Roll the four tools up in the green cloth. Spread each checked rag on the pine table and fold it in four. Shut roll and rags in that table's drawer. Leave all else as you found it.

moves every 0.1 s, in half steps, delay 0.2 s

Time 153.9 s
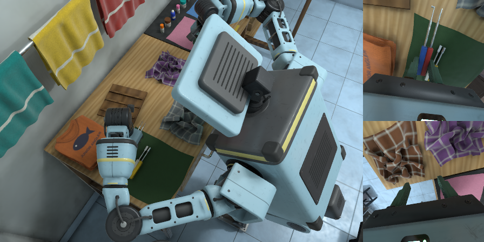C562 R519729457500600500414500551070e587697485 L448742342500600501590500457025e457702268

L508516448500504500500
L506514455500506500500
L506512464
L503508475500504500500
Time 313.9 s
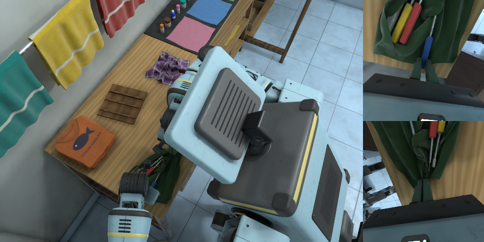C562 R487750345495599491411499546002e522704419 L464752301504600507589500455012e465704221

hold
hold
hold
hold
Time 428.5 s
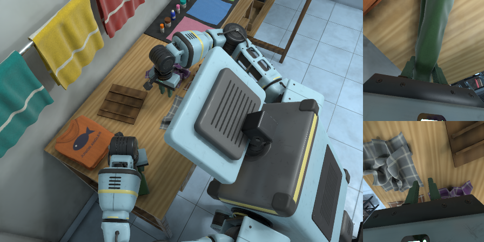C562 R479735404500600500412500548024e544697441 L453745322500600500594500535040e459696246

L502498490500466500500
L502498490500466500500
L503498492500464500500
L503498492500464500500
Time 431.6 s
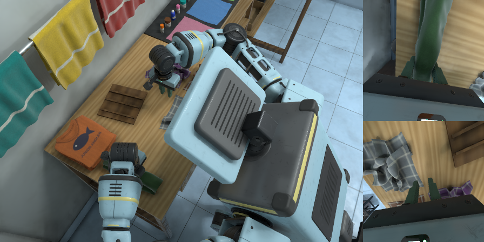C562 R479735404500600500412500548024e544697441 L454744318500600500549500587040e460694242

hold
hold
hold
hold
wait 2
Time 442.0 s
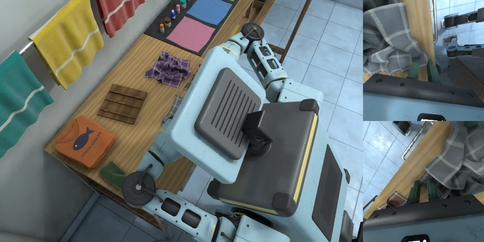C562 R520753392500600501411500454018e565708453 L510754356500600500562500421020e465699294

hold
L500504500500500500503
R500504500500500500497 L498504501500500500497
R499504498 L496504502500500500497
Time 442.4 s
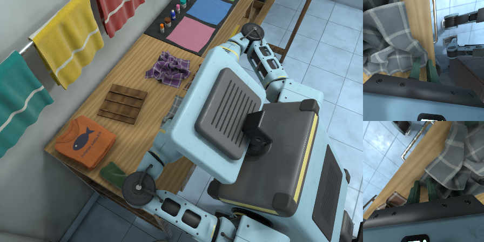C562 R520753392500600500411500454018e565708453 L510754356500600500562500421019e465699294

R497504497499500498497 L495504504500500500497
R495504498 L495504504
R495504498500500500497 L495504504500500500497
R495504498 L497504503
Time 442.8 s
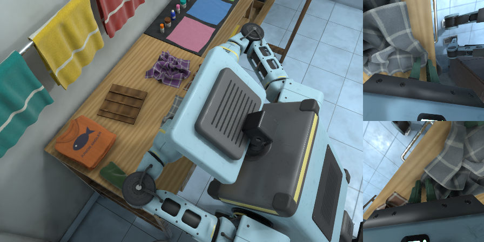C562 R519753392500600500411500454012e565708453 L510754357500600500562500421011e465699294

R497504497500500500497 L497504503
hold
R500504500499500498507
R498504501499500498505 L498504501500500500497
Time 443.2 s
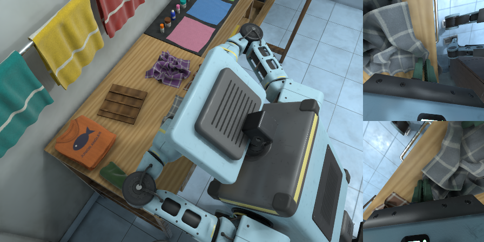C562 R518753391499600500411500454002e564708453 L509754357500600500562500421007e465700294

R497504499 L499504503
L499506503500500500507
hold
hold
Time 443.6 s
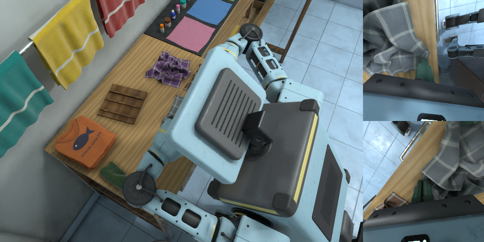C562 R518753391500600500411500453004e563708452 L509754358500600500562500421000e465700295

hold
R500504500500500500497 L498504501500500500497
R497504499
hold
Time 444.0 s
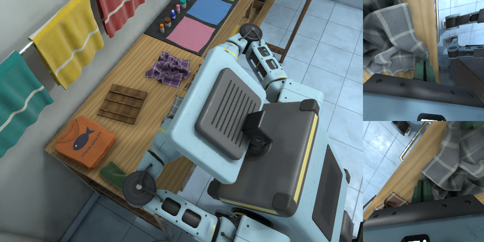C562 R518753391500600500411500453000e563708452 L509754358500600500562500421003e465700295

hold
hold
R500502500
L500502500
R500500500
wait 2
R500494500 L498494501
R498486501 L497486499
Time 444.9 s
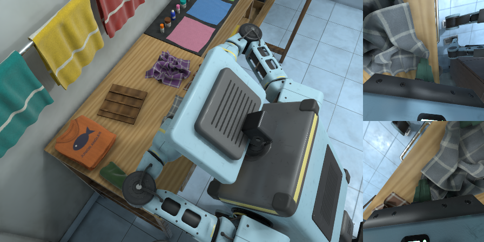C562 R518753391500600500412500453000e563708452 L509754358500600500562500421000e465700295

R498480501 L499480498
R500478500500500500519 L500480500500502500519
R497482497 L498484501
R492486497500500500538 L497488503500500500533
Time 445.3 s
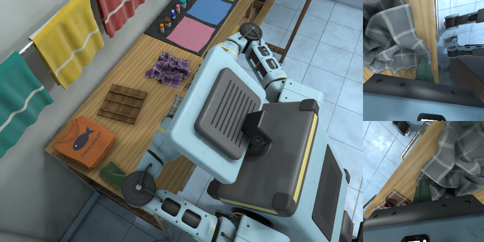C562 R518749391500600500411500454006e563706452 L509750358500600500561500421012e465698294

R492490497 L495492504
R494494496 L495496504
hold
R498500501
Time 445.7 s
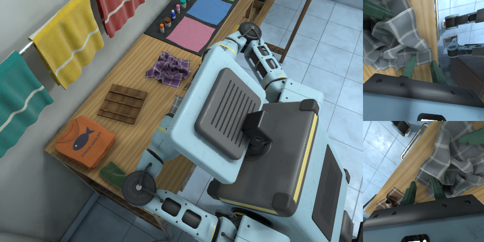C562 R516747390500600500411500453038e561705451 L508749359500600500561500421038e465697294

hold
R500500500
L500500500500502500500
R502506499500502500500 L502506499500512500500e500500500
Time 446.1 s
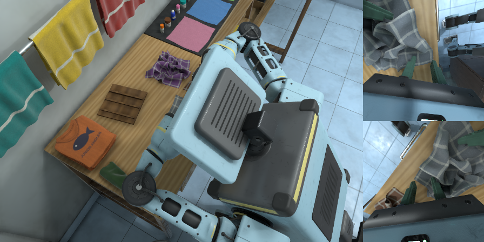C562 R516747390500600500411500454038e561705451 L508749359500600500561500421038e465697294

R503514501 L504514498500524500500
R503524501500504500500 L503520497500530500500
R504528500500504500497 L505524496500530500500
R504524500e505506502 L503522497500528500500
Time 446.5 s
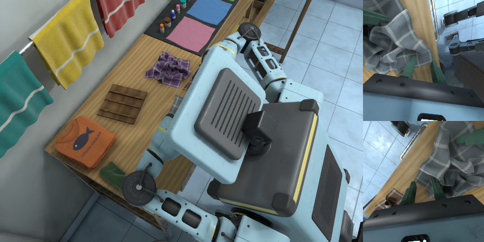C562 R517751390500600500410500456038e561706452 L508752358500600500546500411038e465699294

R502518499500502500500e506500504 L504516498500526500500
R500508500e503502503 L502510499500518500497
hold
hold
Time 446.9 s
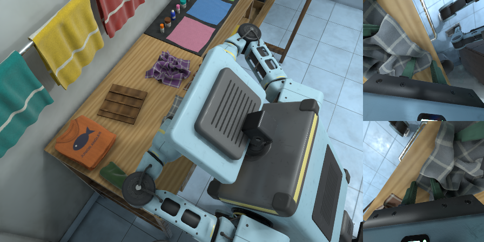C562 R517753390500600500410500457035e562707452 L509754358500600500531500405035e465701295

hold
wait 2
R497504497500500500497 L496506506501498502497
R491504495 L495506509
R489504494499500498497 L494506511500500500497
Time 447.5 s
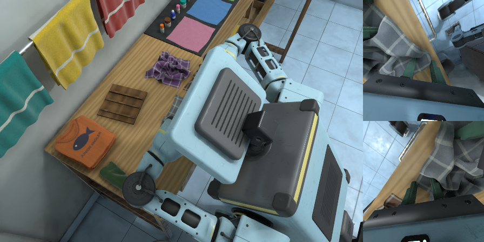C562 R517753390500600500410500457035e562707452 L509754358500600500531500405032e465701295

R489504494499500498497 L494506511
R489504496 L494506511500500500497
R492504497500500500497 L496506511
R495504498500500500497 L497506508503498501497
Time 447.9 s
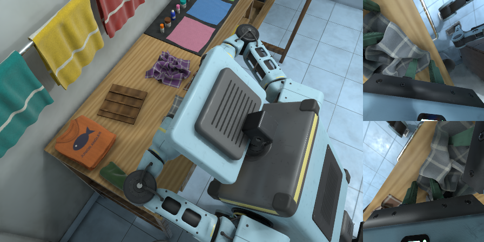C562 R515753389500600500410500457029e559707451 L508754360500600499531499405026e466701296

R495504498 L496506506
R495504498500500500497 L497506503500498500497
hold
R498504501500500500497 L499506503500500500497
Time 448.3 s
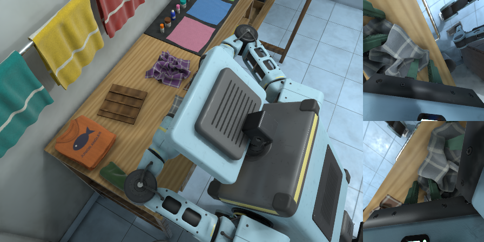C562 R514753389500600500410500457023e558707450 L508754361500600499531499405021e466701297

hold
R500504500500500500497 L499506503500500500497
R498504501
R498504501500500500497 L498506501503498501497
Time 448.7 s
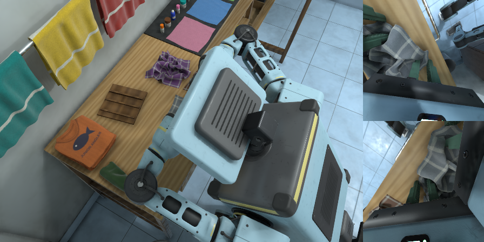C562 R514753388500600500410500457017e558707450 L508754361500600499531499405015e466701297

hold
R500504500500500500497 L498506501500500500497
hold
R500504500499500498497 L498506501500498500497
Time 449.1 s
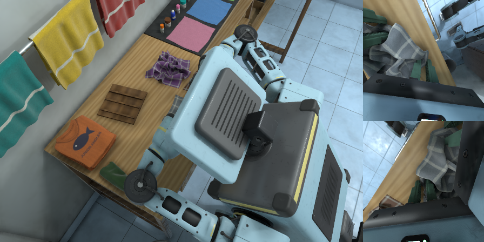C562 R514753388499600501410500457011e558707450 L508754361500600500531500405010e466701297

L498506501500498500500
R500504500500500500497 L498506501500500500497
hold
hold
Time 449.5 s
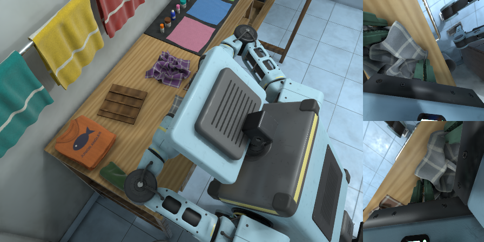C562 R514753388500600500410500457003e558707450 L508754361500600500531500405001e466701297

hold
R498502501 L498504501
L498502501500498500506
hold
R501500502
hold
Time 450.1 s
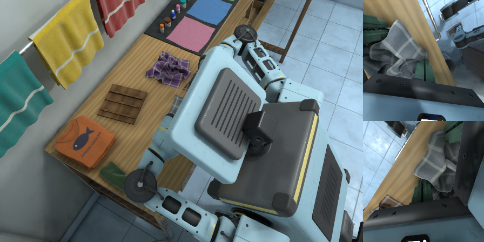C562 R513753388500600500410500457003e558707450 L508754362500600500531500405002e466701297

hold
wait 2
R499492503500502500500 L497494497
R500480504 L494482496500500500500
R501466506500502500500 L490468493
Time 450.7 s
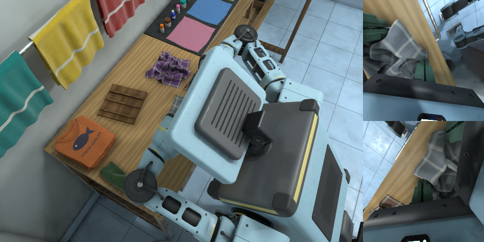C562 R514753389500600500410500457003e558707450 L508754361500600500531500405002e466701296

R502458510500504500500 L488456488e497472484
R501454508 L485452487500502500500e499466483
R499452507500502500500 L483452486
R494454505501504502500 L478456486501502502500
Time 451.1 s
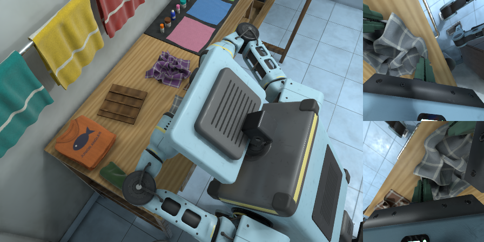C562 R514744391500600500409500459003e560703451 L505745359500600500530500405002e465696293

R491460500502506505500 L474460485502502505500
R486460498503504507500 L471458484503502507500
R482458495505504506500 L466458482503502507500
R479458492505506506500 L463460481503502507500
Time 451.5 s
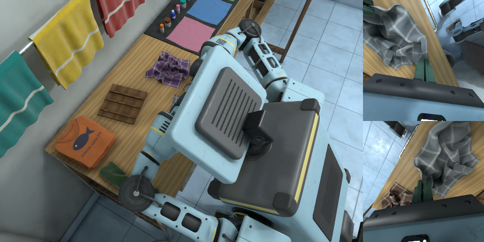C562 R512734391496600502408497462003e559698450 L499735356497600502529503404002e464691288

R476460491503504507500e482472484 L459458481503502507500
R474460492503504507500e484470483 L456458480503502507500e496480467
R474458490503504507500e480470480 L454458481503502507500e497478464
R470456487503504507500 L452456482503502507500
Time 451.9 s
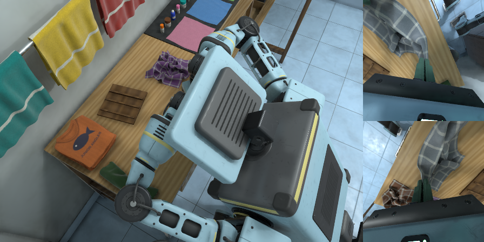C562 R508726389492600505407494465003e555692446 L492728352492600504527506404002e463687281

R468458488503506507500 L452460482503502507500
R467460490503506507500 L451460483503502507490
R468462492502504505500 L453462484502502505500
R481478496502502504500 L473476492
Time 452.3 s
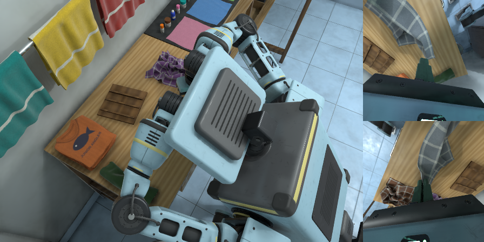C562 R500716387486599508406489469003e550686442 L480717348486599508525511404000e463684274

L491494500501500502500
L501500502
hold
hold
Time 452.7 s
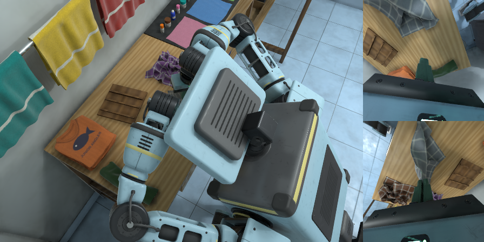C562 R498713386485598509406488469003e548685440 L476714347485599509524512404000e462683272

hold
hold
hold
hold
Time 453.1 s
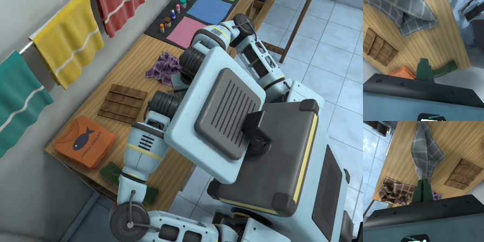C562 R498713386485598509406488469003e548685440 L476714347485598509524512404000e462683272

hold
R503504501499500498500 L505506502499502498510
R505508502498500496500 L511516504498504495509
R509514505498500496500 L519528504495506494500
R511520506498500496500 L527536506496506495505
R512526508 L533546510496506495500
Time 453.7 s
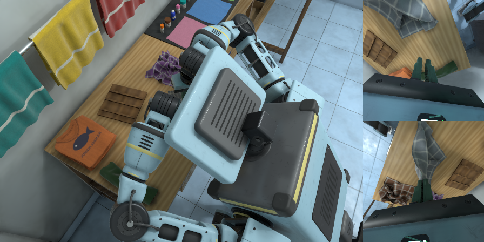C562 R499714386486599508405489469003e549686441 L478716347488599508523510403008e462685273

R515530509497500497500 L536552512498506495504
R516532511497500497500 L539556513498504495500
R516534512498500496500 L541558513496504495504e499522522
R517532510498500496500 L541558513495506494500
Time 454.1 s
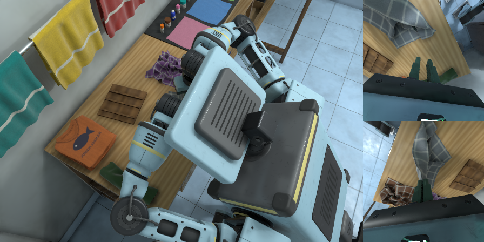C562 R501720388489599506405491469003e552690444 L485727349492599505519507402017e461690278

R517530508498502496500 L540554511497506493505
R514526507498500496500 L535548509498506495500
R512524508498500496500 L530540509498506495504
R509518505498500496500e509504505 L522530505498504495500
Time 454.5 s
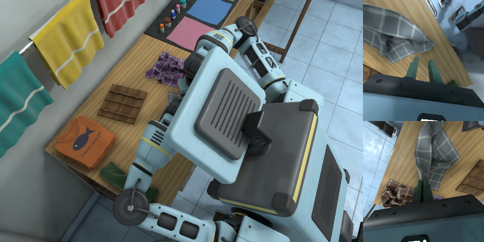C562 R505727390491599505405493470003e554695447 L494739352496600502515503401026e461696283

R506510504498500496500 L514520502496504495500
R503504501
L501502502499502498500
hold
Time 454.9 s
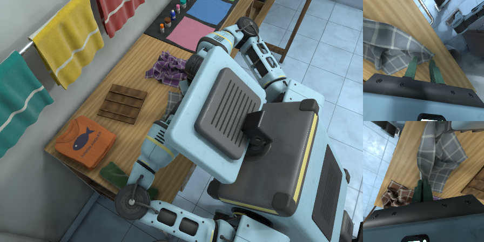C562 R507730391494600504405495470003e556695448 L499745353500600500511500401030e462699286

hold
hold
L500500500500496500500
L500500500500484500500
L499500498500472500500
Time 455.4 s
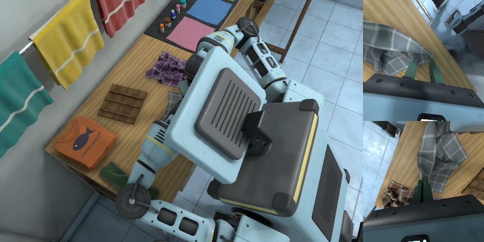C562 R507730391494600504405495470003e556696448 L498745353500600500511500401030e462699286

L499500498500466500500
L499500498500466500500
L499500498500466500500
L501502497500464500500e500490496
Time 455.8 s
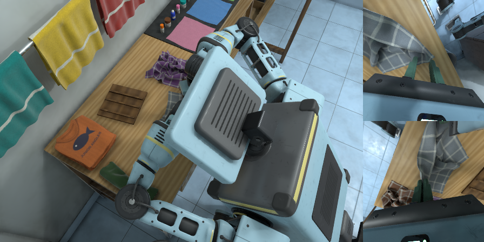C562 R507730391494600504405495470003e556696448 L498745353500600500535500406030e462698286

L501502497500464500500
L498502496500466500500
L498502496500466500500
L498502496500464500500
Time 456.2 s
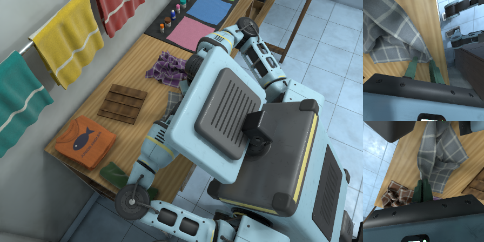C562 R507730391494600504405495470003e556696448 L498745352500600500556500417030e462697285

L500500496500464500500
L500502496500466500500e499492494
L499502498500466500500
L499502498500466500500
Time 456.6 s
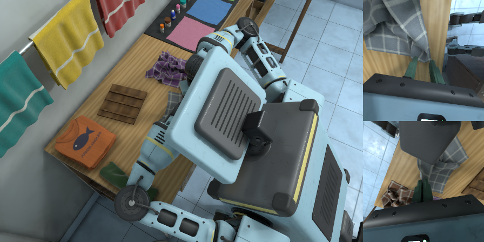C562 R507730391494600504405495470003e556696448 L498746351500600500578500438030e462696284

L499504498499466498500
L499504498499466498500
L499504498500464500500
L501504497500468500500e500490496
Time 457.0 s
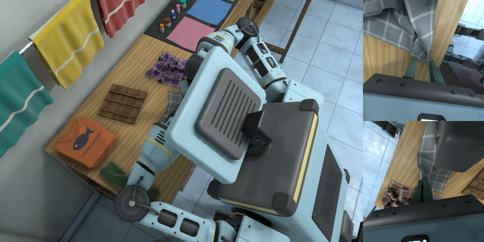C562 R507730391494600504405495470003e556696448 L498746351500600500590500457030e461695283

L502510499500480500500
L500518500
L498526501
L500530500
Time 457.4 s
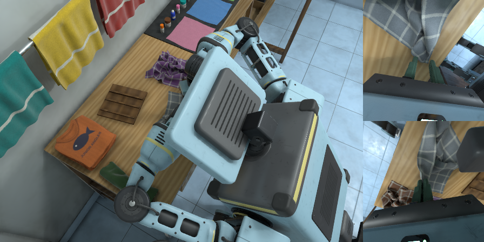C562 R507730391494600504405495470003e556696448 L498749350500600500597500476030e461695283

L500528500
L500520500
L500510500
hold
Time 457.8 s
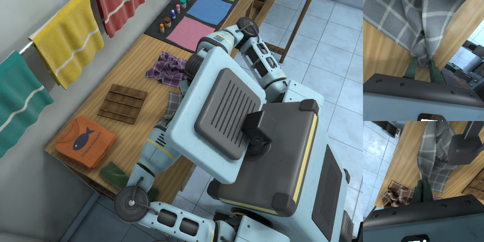C562 R507730391494600504405495470003e556696448 L498754351500600500597500476030e461698283

hold
L498506501499500498496
L494506501
L492506501499500498496
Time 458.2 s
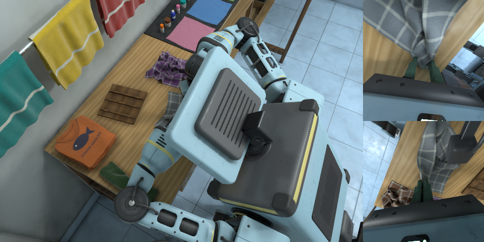C562 R507730391494600504405495470003e556696448 L498754351500600500597500476026e461698283

L492506501
L494506501500500500496
L494506501
L494506501499500498496
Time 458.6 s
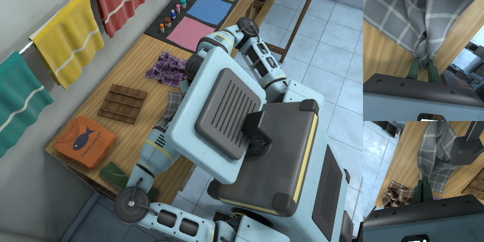C562 R507730391494600504405495470003e556696448 L496754351500600501597500476018e461698283

L494506501
L496506500497500499496
L496506502
L498506501
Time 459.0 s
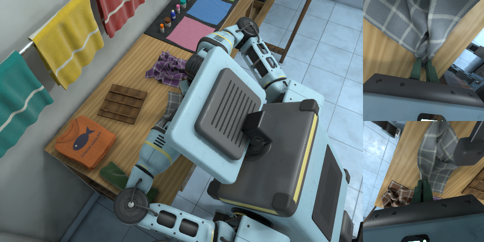C562 R507730391494600504405495470003e556696448 L495754351500600500597500476009e461699282

L497506499500500500497
hold
L498506501500500500504
hold
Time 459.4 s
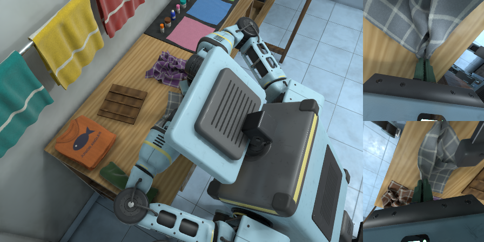C562 R507730391494600504405495470003e556696448 L495754351500600501597500476003e460699282

L498506501497500499497
hold
hold
L499506498
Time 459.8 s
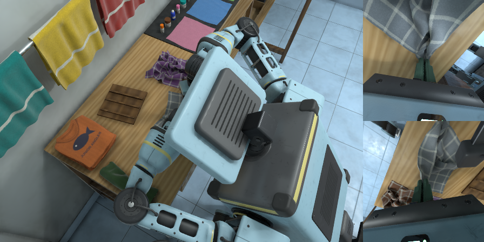C562 R507730391494600504405495470003e556696448 L495754351500600500597500476003e461699282

hold
L500504500500500500506
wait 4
R500498500 L497490499498504501500
R501496502 L497476497498506501500
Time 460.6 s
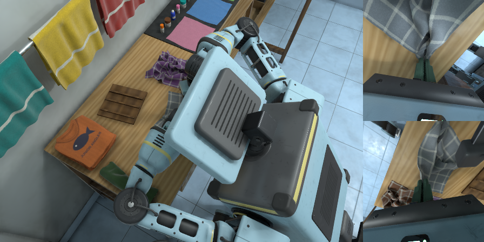C562 R507730391494600504405495470003e556696448 L495754351500600501597500476003e461699282

R502494504 L495458498500506500500
R502492504 L491444500500506500500e504468494
R501490502 L488438499500508500500e507462490
R501490502 L486440498500508500500
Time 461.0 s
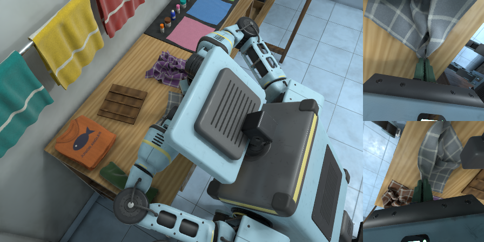C562 R507729392494600504405495470003e556695448 L493746351500600500596500471003e461694281

R496488500501502502500 L482444495502506504500
R490482498502502504500 L478448495503506507500
R484478494502502504500 L470452491503506507500
R478474490502502505500 L463454490503506507500
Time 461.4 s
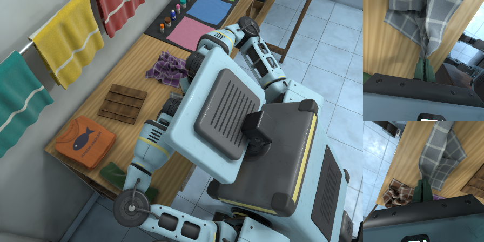C562 R506726392492600505405494470003e556694447 L489733350497600501594503466003e462688279

R471470489502502505500 L456452489504506509500
R468466488502502505500e478472479 L453452488504506509500
R465464489502502505500 L451454489504506509500
R462464488502502505500 L449454488504506509500
